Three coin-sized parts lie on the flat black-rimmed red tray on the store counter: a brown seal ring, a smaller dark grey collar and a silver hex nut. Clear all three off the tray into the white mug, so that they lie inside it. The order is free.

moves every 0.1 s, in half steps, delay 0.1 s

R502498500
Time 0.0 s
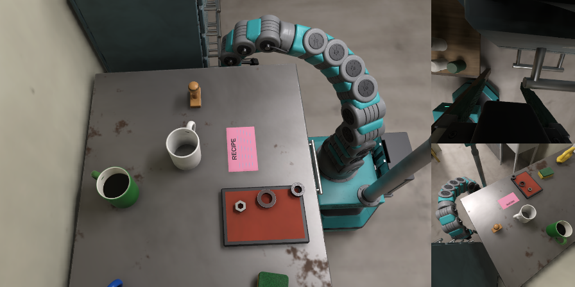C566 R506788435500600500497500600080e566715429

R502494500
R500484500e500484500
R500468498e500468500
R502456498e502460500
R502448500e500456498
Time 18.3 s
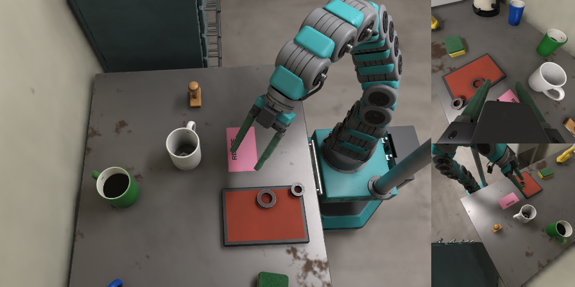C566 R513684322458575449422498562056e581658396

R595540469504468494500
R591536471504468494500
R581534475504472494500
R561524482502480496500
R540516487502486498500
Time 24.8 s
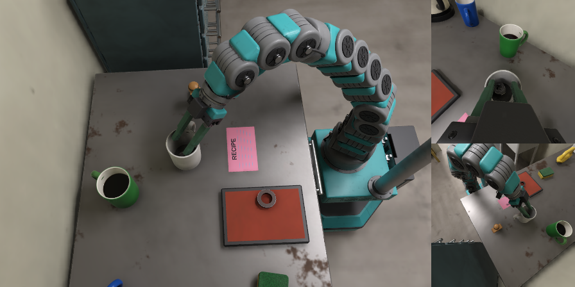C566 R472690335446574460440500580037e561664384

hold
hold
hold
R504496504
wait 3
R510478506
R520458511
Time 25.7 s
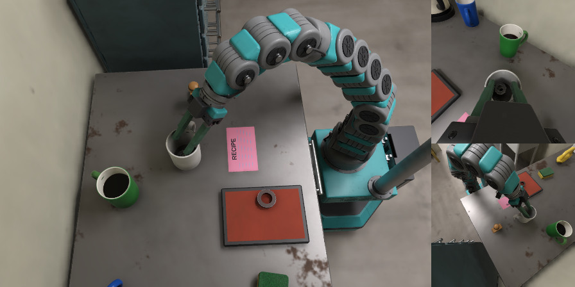C566 R472690335446574460440500580037e561664384

R536452503500498502500
R548456490500494502529
R569474466500488500500
R584494445502484498500
R590504439502480496500
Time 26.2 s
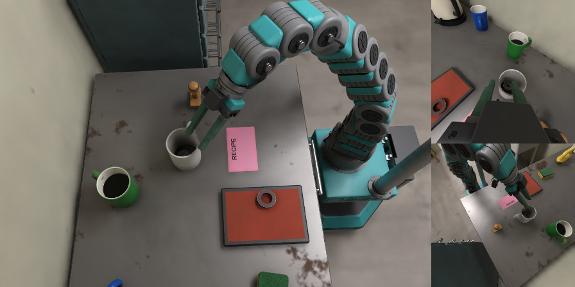C566 R484680332448574457436499577037e568659384

R592508439502478496500
R592524441502474496500
R588538447502468496500
R584550453502464494500
R578556457504464494500
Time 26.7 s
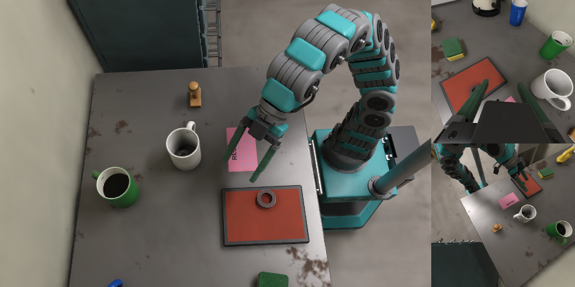C566 R509686315459576449421498561066e576659389

R563546468504470494500
R545534478502478494500
R525520485500488496500
R512508494500494498500
hold
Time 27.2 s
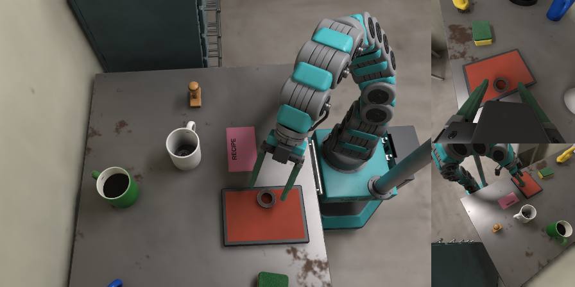C566 R523697307474579444409500542066e574663393

hold
hold
R500514496
R500530494
R498536494
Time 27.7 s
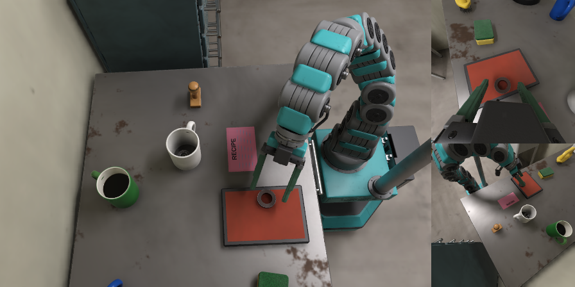C566 R524699306475579444409500541066e573663393

R500532494500498500500
R500516498
hold
hold
R502498502500500500468
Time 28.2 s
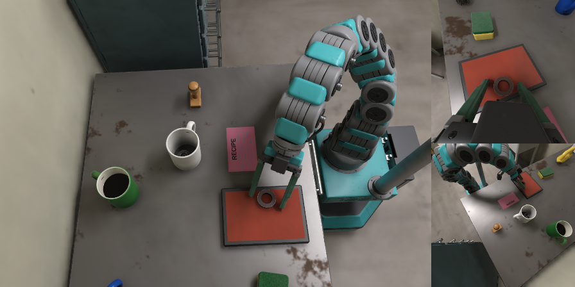C566 R523706305476579444408500540066e572666393

hold
hold
hold
hold
hold
hold
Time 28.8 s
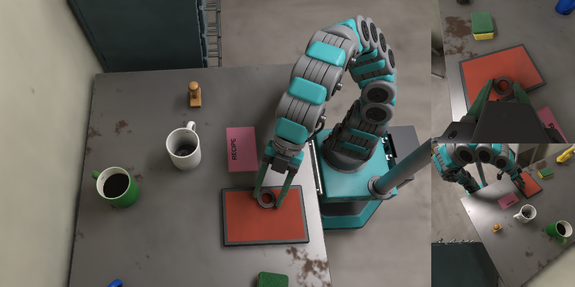C566 R523705305476579444408500540045e572666393

hold
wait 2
R500476502
R496452504500502500500
R475438517498508502500
R455436528496514504500
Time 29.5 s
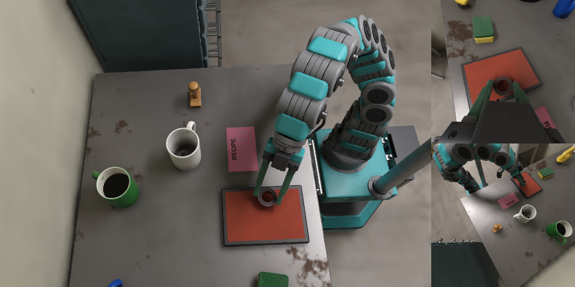C566 R523700305476579444409500540044e572664392

R437434540494520504500
R428442546496522504500
R420452551496526504500
R414464553496528504500
R412480557498528506500
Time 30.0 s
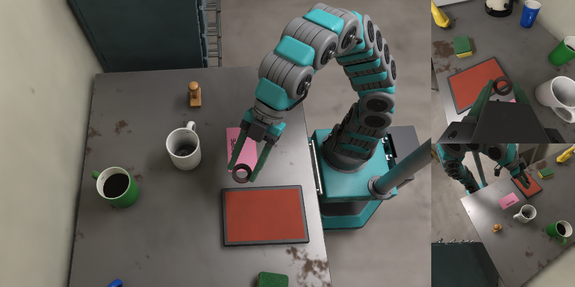C566 R505684316465576446417501556044e571659388

R412492561498530506500
R410498563498530504500
R414502557500528504500
R432502548500524504500
R453502534500516502500
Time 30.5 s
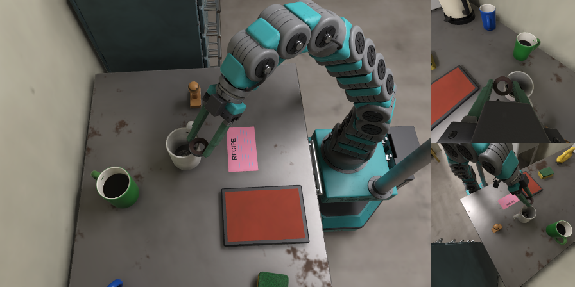C566 R479682332449574457435500576044e563661380

R473498523500510502500
R488500512500506502500
R496498506
hold
hold
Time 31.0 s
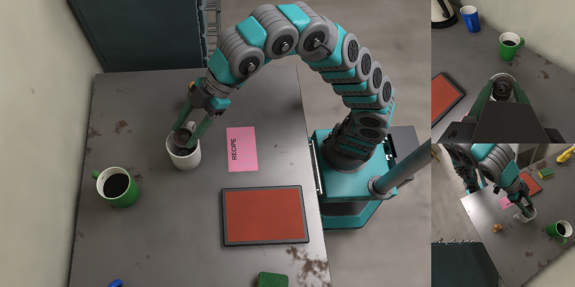C566 R474682336446573460441500580044e562662379

hold
R500510502
R496522500
R496522498
R498518500498500500510
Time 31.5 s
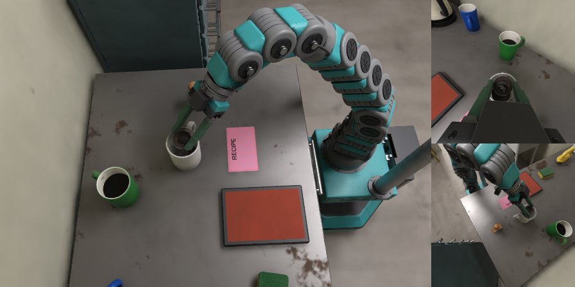C566 R473685336445574460441500581044e561662381

R500510500500500500504
hold
hold
hold
R502498502498500500497
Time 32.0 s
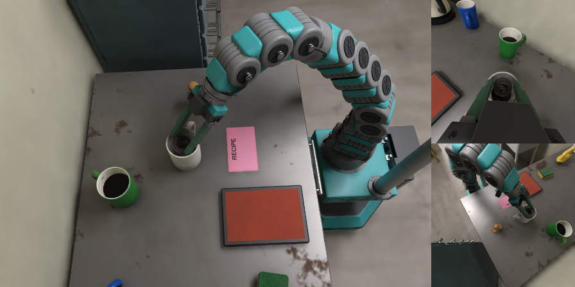C566 R472687335446574460441500581049e561663383

hold
hold
hold
R510482506500500502500
R518464513
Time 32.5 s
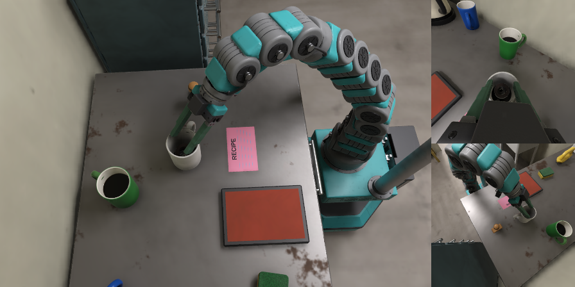C566 R472687335446574460441500581046e561664383

R529456523500500502500
R541458529500500502534
R557460542
R566466548500500498500
R568468550
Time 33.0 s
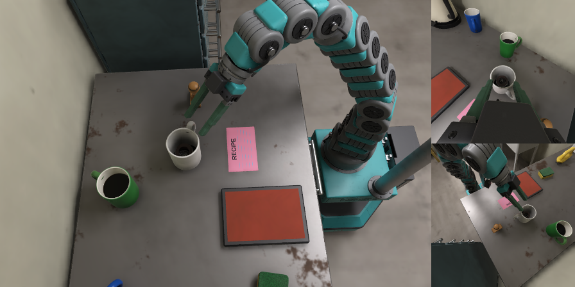C566 R484676343444572460441499581046e569659388

R562470546
R549476536
R533484525502498496500
R516494511
hold
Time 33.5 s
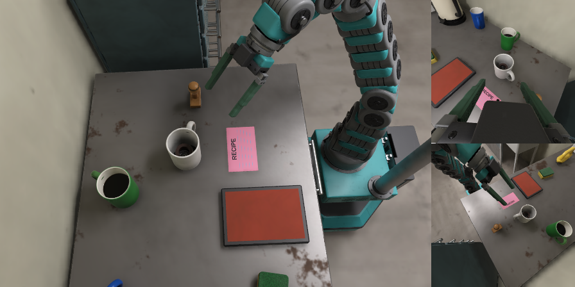C566 R497670353445573460441500580080e579656399

hold
hold
hold
hold
hold
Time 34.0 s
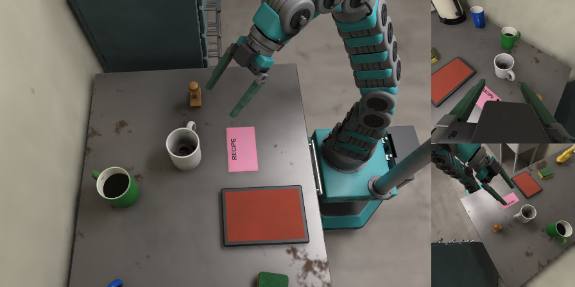C566 R497670353446574460440500580080e579655398

hold
hold
hold
hold
hold
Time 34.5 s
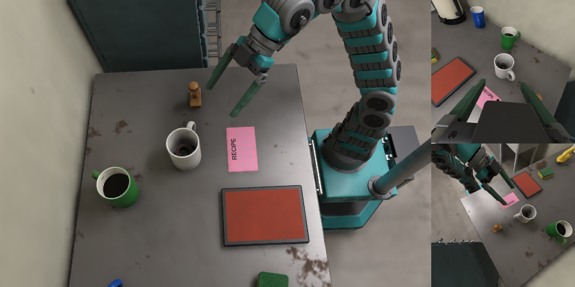C566 R497670353446574460440500580080e579655398

done
